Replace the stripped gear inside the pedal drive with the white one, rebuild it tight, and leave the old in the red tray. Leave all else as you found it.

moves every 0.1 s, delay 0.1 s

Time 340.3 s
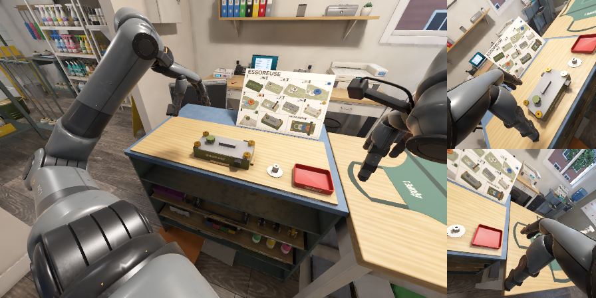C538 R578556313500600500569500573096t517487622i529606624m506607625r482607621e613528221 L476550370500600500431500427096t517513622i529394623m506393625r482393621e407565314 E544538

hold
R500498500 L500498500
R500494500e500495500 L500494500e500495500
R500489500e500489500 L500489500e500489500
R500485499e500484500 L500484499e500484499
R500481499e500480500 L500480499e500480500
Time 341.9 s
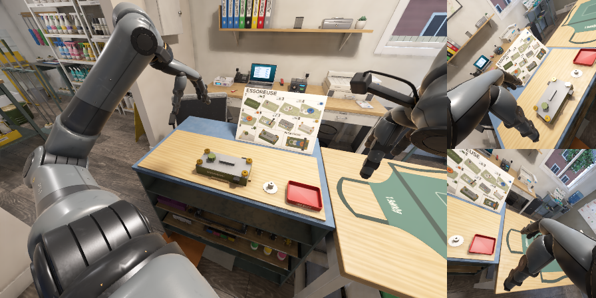C538 R578554312500600499569501573096t517487622i529606624m506607625r482607621e613528221 L476548370500600500431500427096t517513622i529394623m506393625r482393621e408565315 E544538

R500482500e500482500 L500483500e500482500
R500481500e500482500 L500481500e500482500
R500481500e500482500 L500481500e500482500
R500483500e500482500 L500483500e500483500
R500483500e500482500 L500483500e500483499
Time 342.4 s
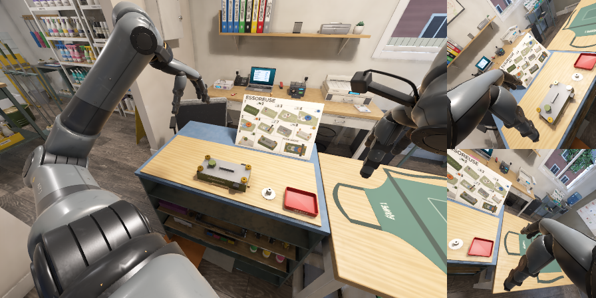C538 R578554313500600500569500573096t517487622i529606624m506607625r482607621e613528221 L476548370500600500431500427096t517513622i529394623m506393625r482393621e408565315 E544538

R500481500e500481500 L500481500e500481500
R500481499e500481500 L500480499e500481500
R500481499e500481500 L500481499e500481500
R500481500e500481500 L500482500e500481499
R500483500e500482500 L500483500e499482499
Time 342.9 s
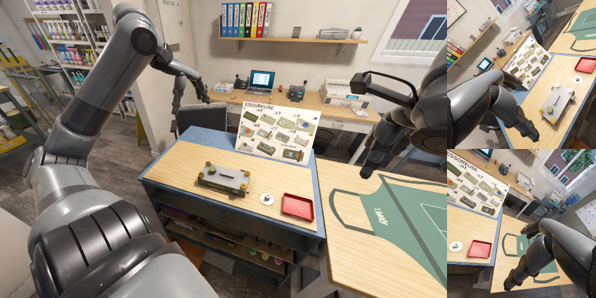C538 R578554313500600500569500573096t517487622i529606624m506607625r482607621e613528221 L476549370500600500431500427096t517513622i529394623m506393625r482393621e408565315 E544538

R500487500e501484500 L500486500e499485498
R500492500e501489500 L500492500e499490498
L500497500
hold
hold
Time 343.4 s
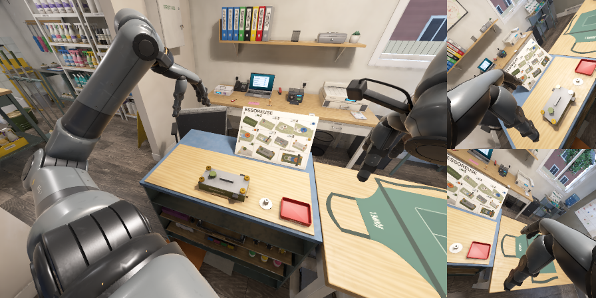C538 R578556313500600500569500573096t517487622i529606623m506607625r482607621e613528221 L476551370500600500431500427096t517513622i529394623m506393625r482393621e407565314 E544538

hold
hold
R500499499
R500500499
R500503500500498500500
R501507500499496501500e503511501
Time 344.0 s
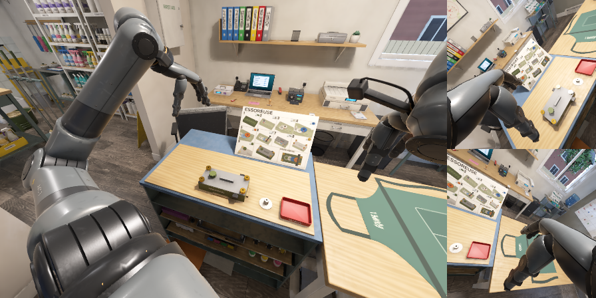C538 R578556312500600500568500573096t517487622i529606623m506607625r482607621e613528221 L476550370500600500431500427096t517513622i529394623m506393625r482393621e407565314 E544538

R502511500499495501500e505520502
R503515500499494501500e506525501
R503517499499492501500e506530500
R504519498500491501500e506534497
R506521497500492501500e506539495
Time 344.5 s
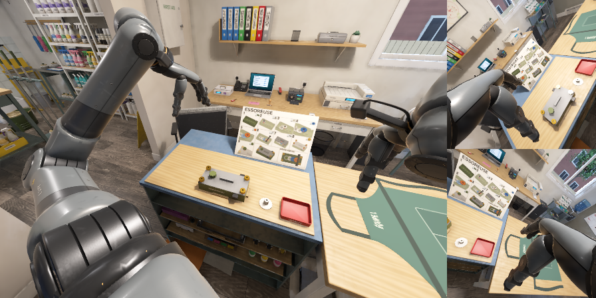C538 R579564312498600498559503581096t517487622i529606623m506607625r482607621e616539221 L476550370500600500431500427096t517513622i529394623m506393625r482393621e407565314 E544538

R508522495501492502500e504544493 Le500500500
R510523493501492502500e502547489
R514524492501493501500e499548487
R516524490502494501500e496548483
R518525487502496501500e493548480
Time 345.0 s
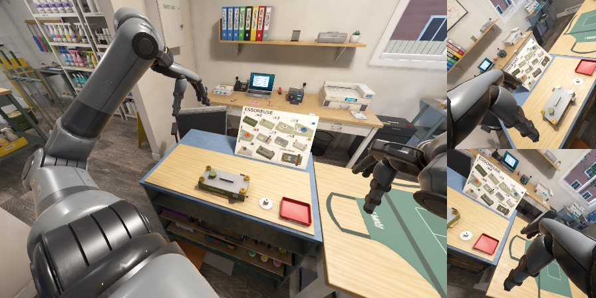C538 R584576309496600499546503589096t517487622i529606623m506607625r482607621e617563216 L475550370500600500431500427096t517513622i529394623m506393625r482393621e407565314 E544538

R521526484501498500500e490546478
R522525481501499499500e487543477
R523524479501500499500e485540475
R523524478500501499500e483535475
R523523477499502498500e483530476
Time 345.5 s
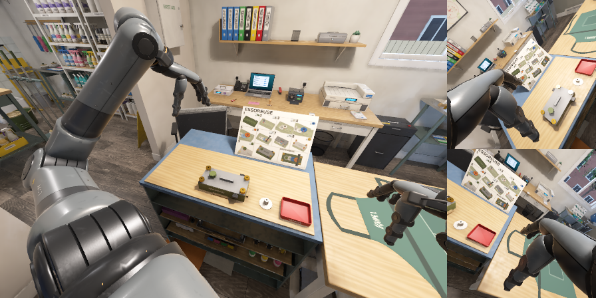C538 R596590299495600503543500590096t517487622i529606623m506607625r482607621e611588203 L476550370500600500431500427096t517513622i529394623m506393625r482393621e407565314 E544538

R520521478499502498500e483525478
R517519479499502498500e484521480
R515515481498503498500e487515483
R511512484498502498500e490511488
R507508489499501498500e493508492
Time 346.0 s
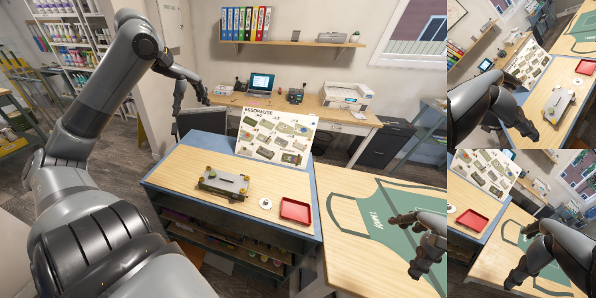C538 R607601288499600501547500588096t517487622i529606623m506607625r482607621e602602191 L476551370500600500431500427096t517513622i529394623m506393625r482393621e407565314 E544538

R504505494499501499500e496504496
hold
hold
hold
L501501500
L501504501
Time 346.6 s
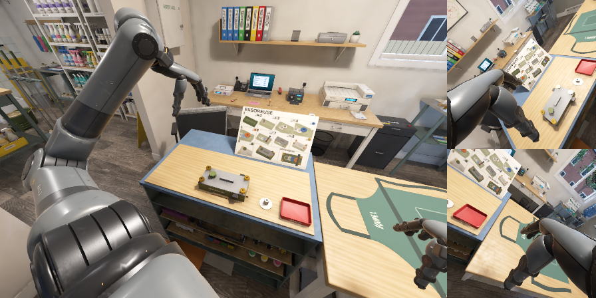C538 R608602285500600500548500588096t517487622i529606623m506607625r482607621e600604188 L476550370500600500431500427096t517513622i529394623m506393625r482393621e407565314 E544538

L502510504499498500500e503507502
L504517506498497500500e505512503
L506524508497497500500e506515503
L510530509496497500500e509520504
L515536508496498501500e512524505
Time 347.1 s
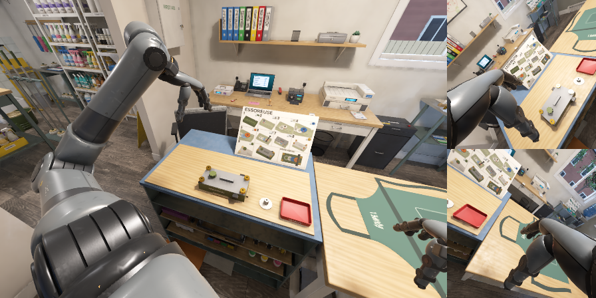C538 R608602285500600500548500588096t517487622i529606623m506607625r482607621e600604189 L477558372500600497434498425096t517513622i529394623m506393625r482393621e409570315 E544538

L521540505496498501500e514525505
L528542502497499501500e519530506
L535543499497501501500e523531507
L542542494497502501500e526529507
L549539487499503501500e529529506
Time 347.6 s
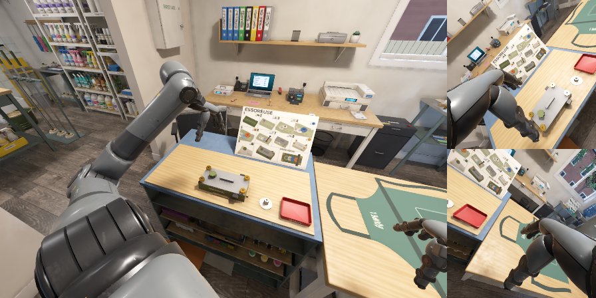C538 R608602285500600500548500588096t517487622i529606623m506607625r482607621e600604189 L490580375498599489436490424096t517513622i529394623m506393625r482393621e419584318 E544538

L555535481500505500500e532528506
L558530475501507499500e534525505
L559523470502509499500e536523504
L558517466503509499500e536519504
L555512463503509498500e535516503
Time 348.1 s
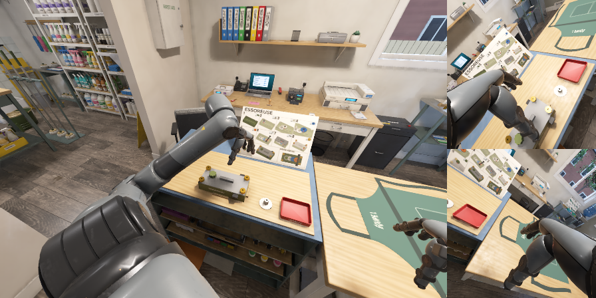C538 R608602285500600500548500588096t517487622i529606623m506607625r482607621e600604189 L520599364496599489428489431096t517513622i529394623m506393625r482393621e437599322 E544538

L550507462504509497500e533513501
L544504462504509497500e530510501
L537501465504508497500e526508500
L529499470503507497500e522506499
L521498477502505498500e516503499
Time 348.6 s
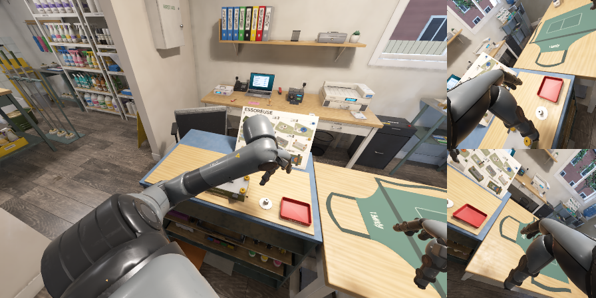C538 R608602285500600500548500588096t517487622i529606623m506607625r482607621e600604189 L547602344498600497418497443096t517513622i529394623m506393625r482393621e454605323 E544538

L514499484502504498500e510502500
R500500500 L507500492e505502499
L501500498e502501499
hold
hold
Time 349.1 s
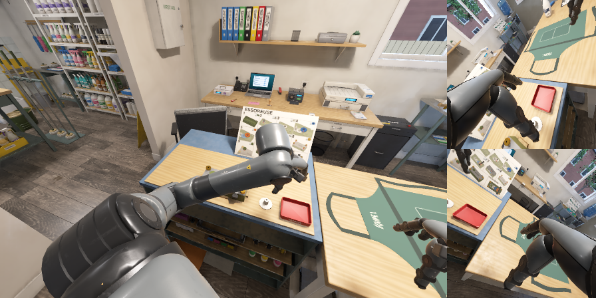C538 R608602285500600500548500588096t517487622i529606623m506607625r482607621e600604189 L554602337500600500414500448096t517513622i529394623m506393625r482393621e460606323 E544538

hold
B500500501
B500500506
B500500514
B500500523
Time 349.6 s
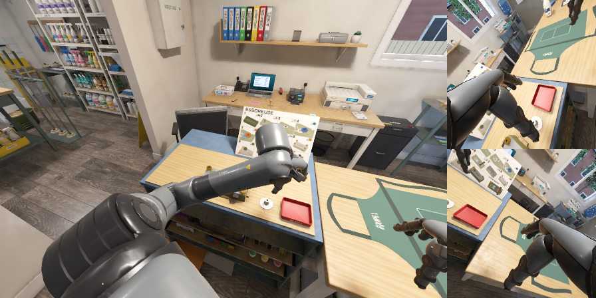C538 R608602285500600500548500588096t517487622i529606623m506607625r482607621e600604188 L554602337500600500414500448096t517513622i529394623m506393625r482393621e460606323 E544538

R499499501 B501500531
B501500538
R499500501 L499500501 B501500544
B500500551
L499500500 B501500557
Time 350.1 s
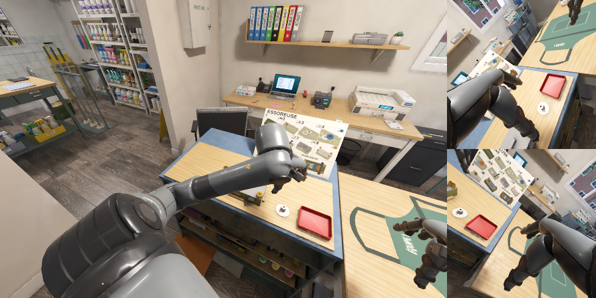C538 R608602285500600500548500588096t517487622i529606623m506607625r482607621e599604187 L554602337500600500414500448096t517513622i529394623m506393625r482393621e461606323 E544538

B501500562
R499500501 B501500567
B501500572
R500500501 L499500500 B501500576
B501500578
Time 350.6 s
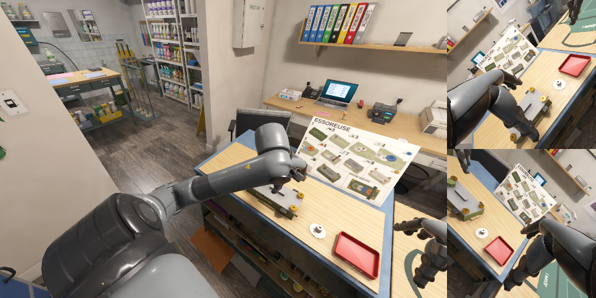C538 R608602286500600500548500588096t517487622i529606623m506607625r482607621e599604186 L554602337500600500414500448096t517513622i529394623m506393625r482393621e462606324 E544538

B501500580
B501500582
B501500583
B502500582
B502500581
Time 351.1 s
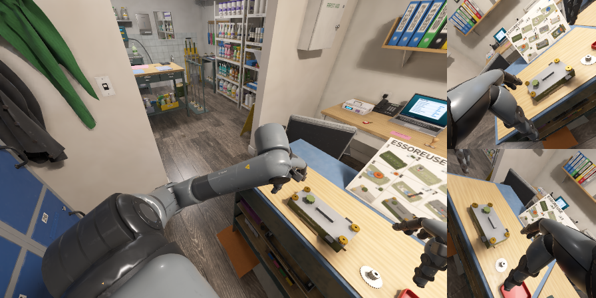C538 R608602286500600500548500588096t517487622i529606623m506607625r482607621e599604186 L554602337500600500414500448096t517513622i529394623m506393625r482393621e462606324 E544538

B501500579
B501500577
R499499499 B501500573
B501500569
B501500563
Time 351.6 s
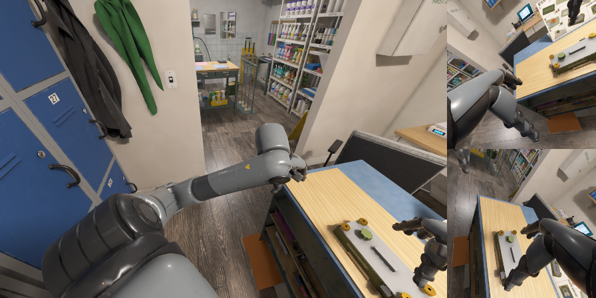C538 R608602286500600500548500588096t517487622i529606623m506607625r482607621e599604186 L554602337500600500414500448096t517513622i529394623m506393625r482393621e462606323 E544538

B501500558
B501500552
R500500499 B501500546
B500500538
R501500499 L501499499 B500500531
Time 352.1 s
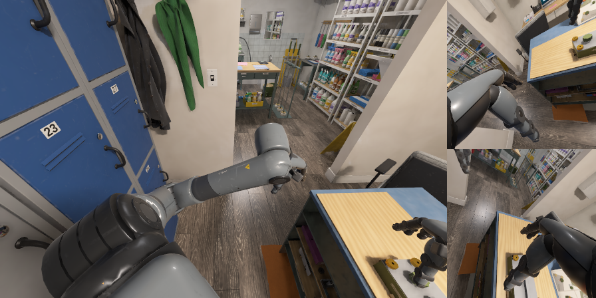C538 R608602286500600500548500588096t517487622i529606623m506607625r482607621e600604187 L554602337500600500414500448096t517513622i529394623m506393625r482393621e461606323 E544538

B501500523
R501500498 L501500499 B501500516
B500500508
B503500501
B513500497
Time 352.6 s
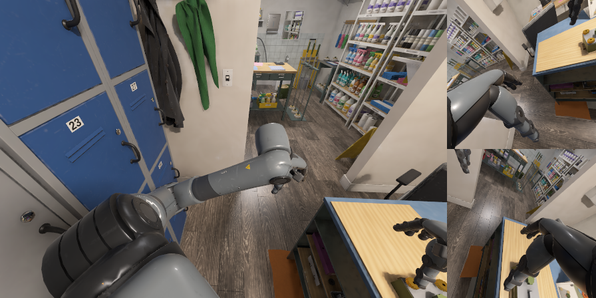C538 R608602285500600500548500588096t517487622i529606623m506607625r482607621e600604188 L554602337500600500414500448096t517513622i529394623m506393625r482393621e459606323 E544538

B526500495
B538500493
B548500491
B555500490
B559499490
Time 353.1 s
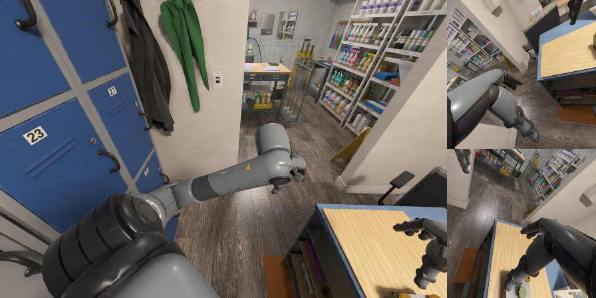C538 R608602285500600500548500588096t517487622i529606623m506607625r482607621e598604187 L554602337500600500414500448096t517513622i529394623m506393625r482393621e457606320 E544538

B561499489
B559499490
L501500500 B554500492
B547500493
B538500493
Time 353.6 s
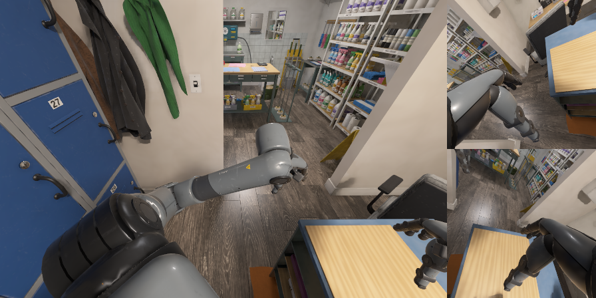C538 R608603285500600500548500588096t517487622i529606623m506607625r482607621e597604186 L554602337500600500414500448096t517513622i529394623m506393625r482393621e457606320 E544538

B527500494
B513500498
B503500497
B498500490
B497500478
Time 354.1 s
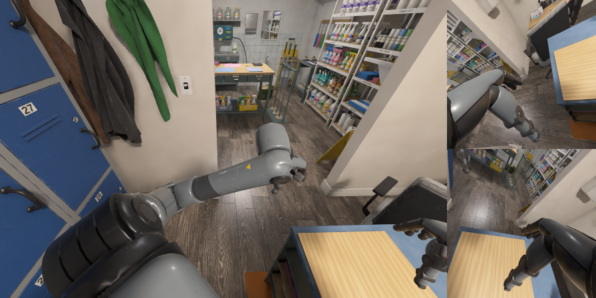C538 R608602285500600500548500588096t517487622i529606623m506607625r482607621e600604189 L554602337500600500414500448096t517513622i529394623m506393625r482393621e459606323 E544538

R501500499 L501500499 B496500465
B495500455
B494500446
R500499498 L500499498 B493500439
R499499498 B492500433
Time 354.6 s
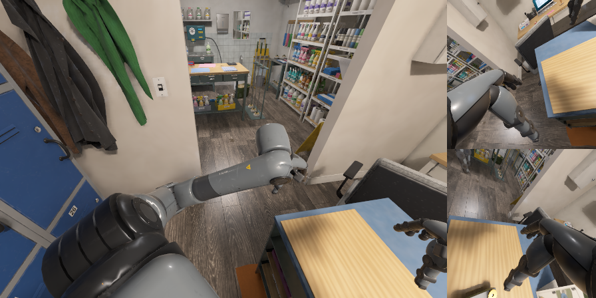C538 R608602285500600500548500588096t517487622i529606623m506607625r482607621e600604191 L554602337500600500414500448096t517513622i529394623m506393625r482393621e457606322 E544538

L500499499 B492500428
R500500499 B492501424
B491501421
B491501422
B492501424
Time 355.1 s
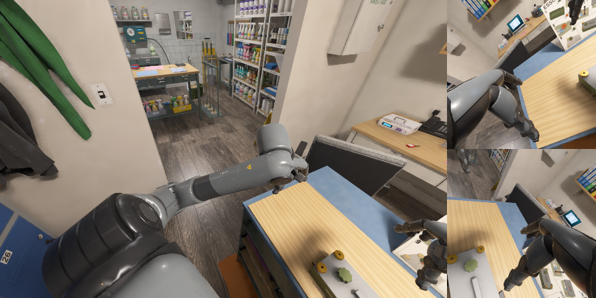C538 R608602285500600500548500588096t517487622i529606623m506607625r482607621e601604191 L555602337500600500414500448096t517513622i529394623m506393625r482393621e457606322 E544538

B492501426
B492501431
B493500438
B494500446
B494500453
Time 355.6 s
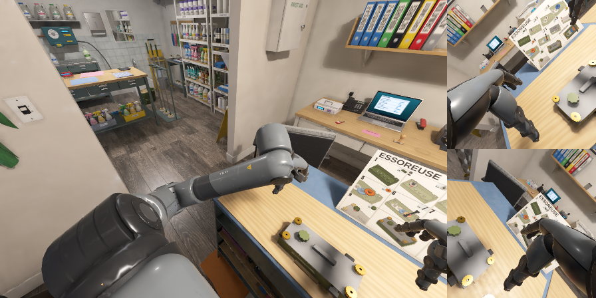C538 R608602285500600500548500588096t517487622i529606623m506607625r482607621e600604191 L555602337500600500414500448096t517513622i529394623m506393625r482393621e458606323 E544538

R499500501 L499500501 B495500463
B497500474
R499499502 L498501501 B499500485
L498501502
hold
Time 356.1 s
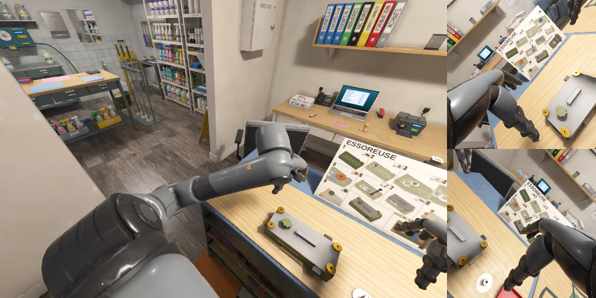C538 R608602285500600500548500588096t517487622i529606623m506607625r482607621e600604189 L554602337500600500414500448096t517513622i529394623m506393625r482393621e459606323 E544538

hold
hold
hold
hold
hold
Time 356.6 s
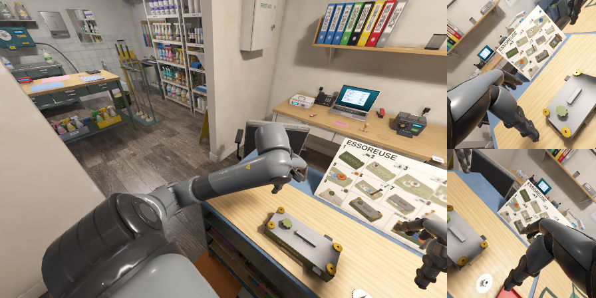C538 R608602285500600500548500588096t517487622i529606623m506607625r482607621e600604189 L554602337500600500414500448096t517513622i529394623m506393625r482393621e459606323 E544538

E496502
E476509
E445521
E413534
E392542
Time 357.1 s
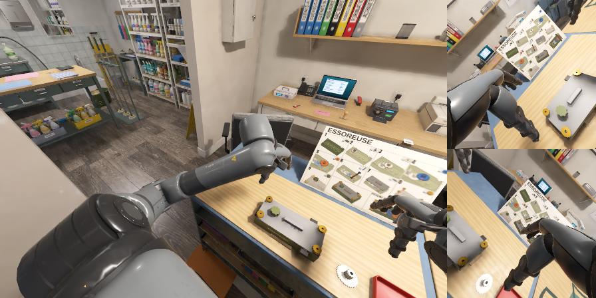C541 R599601300500600500536500593096t517487622i529606623m506607625r482607621e604603203 L539601344500600500422500437096t517513622i529394623m506393625r482393621e447605317 E536541

E389543
E406537
E438525
hold
hold
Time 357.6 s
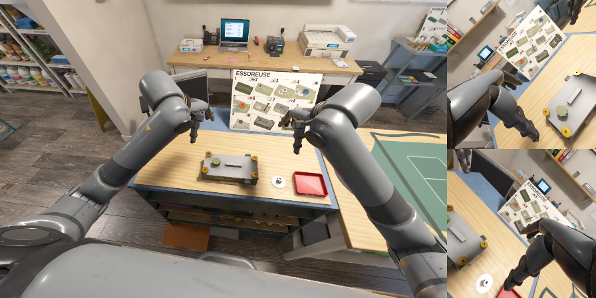C552 R554597341500600500487500599096t517487622i529606623m506607625r482607621e604599258 L479597350500600500462500408096t517513622i529394623m506393625r482393621e411601282 E507552

hold
hold
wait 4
Lr501516502
Lr504543493
Lr505563466
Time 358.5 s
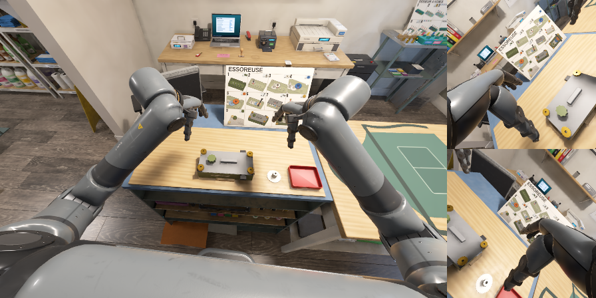C553 R551597342500600500484500599096t517487622i529606623m506607625r482607621e604599260 L476597350500600500464500407096t517513622i529394623m506393625r482396622e410601280 E506553

Lr503549448
Lr501525457
hold
Lr500501493
Lr500500495
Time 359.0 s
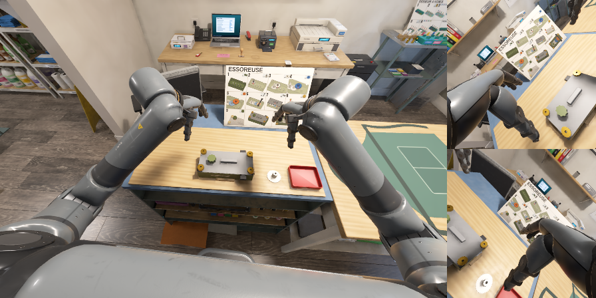C553 R551597342500600500484500599096t517487622i529606623m506607625r482607621e604599260 L476597350500600500464500407096t517513622i529394623m506393625r487460572e410601280 E506553

Lr500499496
Rr501485501
Rr504457493
Rr505437466
Rr503450449
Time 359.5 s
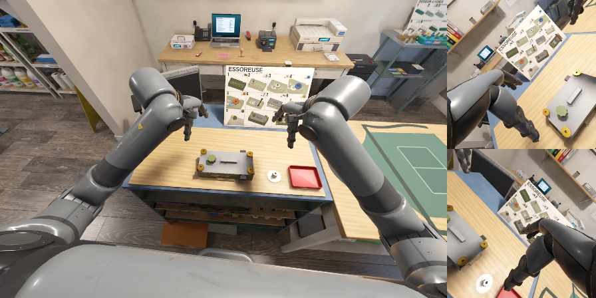C553 R551597342500600500484500599096t517487622i529606623m506607625r484590622e604599260 L476597350500600500464500407096t517513622i529394623m506393625r487460567e410601280 E506553

Rr501475456
hold
Rr500500492
Rt500501501i500499501m500498500r500501496 Lt500498501i500501501m500502500
R495504500t500507502i499493501m500493500 L501504499500502500500t500493502i499507501m500507500
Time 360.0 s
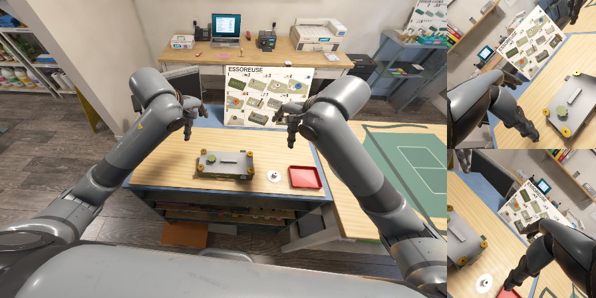C553 R551597342500600500484500599096t517487622i529606623m506607625r487540570e604599260 L476597350500600500464500407096t517513622i529394623m506393625r487460567e410601280 E506553

R488510499t500511502i499489501m500488500 L503509498500505500500t500489502i499511501m500512500
R478518499t500510501i499486501m500488500 L504515497500509500500t500490501i499514501m500512500
R470525499t500511500i499488500m500488500 L505521496500512500500t500488500i499512500m500512500
R466529499t500510500i499488500m500488500 L507527494500515500500t500490500i499512500m500512500
R463531499t500511500i499489500m500488500 L509530493500518500500t500490500i499511500m500512500
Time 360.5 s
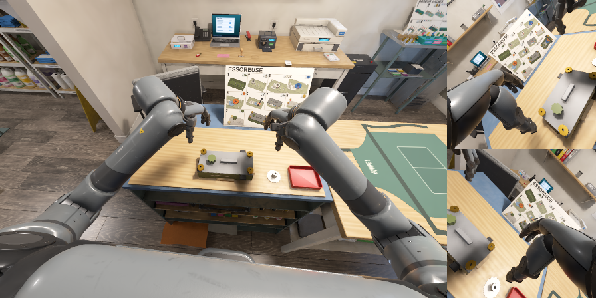C553 R542604342500600500484500599076t517499624i528591625m506593625r487541567e600601261 L478603349500600500452500412076t517500624i528409625m506407625r487460567e409602277 E506553

R462533498500501500500t500513500i499488500m500488500 L510532493500519500500t500488500i499512500m500512500
R462533498t500511500i499488500m500488500 L510533493500519500500t500489500i500505500m500506500
R464531498t500510500i499489500m500488500 L509530494500517499500t500491500i500505500m500505500
R467528498500500501500t500509500i499494500m500495500 L507526495500514499500t500498500m500504500
R474523499t500508500i500497500m500495500 L505519496501511500500t500502500i500501500m500501500
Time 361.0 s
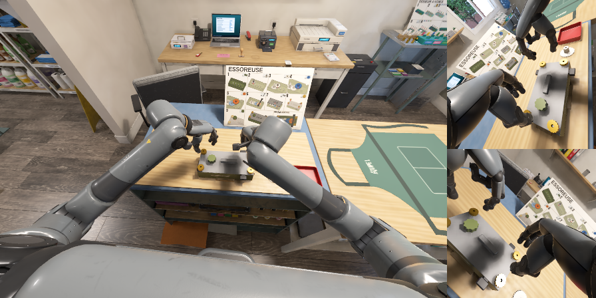C553 R521622341501600500485500599041t517516624i526573625m506574625r487541567e590607263 L483621345499600500425499434046t517484624i526422625m506421625r487460567e406604270 E506553

R481516499t500507499i500494499m500495499r500500499 L504513497500508500500t500495499i500504499m500504499r500500499
R490509499t500499500i500499500m500499500 L503507498500504500500t500499500i500501500m500501500r500501500
Rt500503499i500498499m500498499 Lt500496500i500502500m500502500r500500499
Rt499500500i500502500m500501500 Lt500501500i500498500m500499500r500500501
Rt500501500 L500500500i500499500
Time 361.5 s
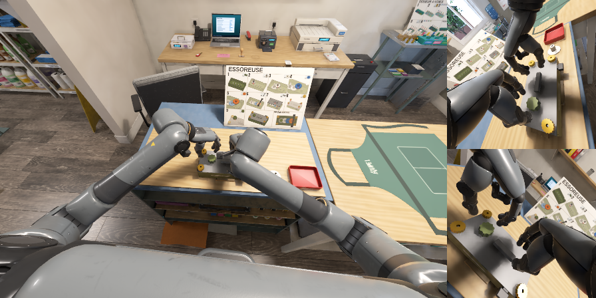C553 R512630340500600500485500599030t517523623i525568625m506570624r487541566e585609264 L485627344499600500417500444040t517482624i526426625m506425624r487460566e406604269 E506553

R500500500 Lt500501500
R500504500 L501501499
R500510500i500501500 L504503498500501500500
R500514500 L506512498
R500516500 L507521498
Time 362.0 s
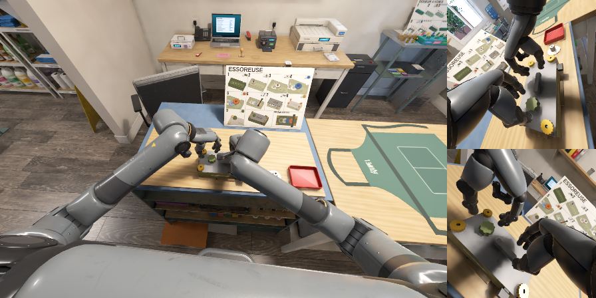C553 R512632340500600500485500599029t517524623i526569624m506570624r487541566e585610263 L486628343499600500417500444042t517482624i526425625m506424624r487460567e406604269 E506553

R501516500 L505522498
R500514500501500500500 L502519499
R500509500 L500511500
hold
hold
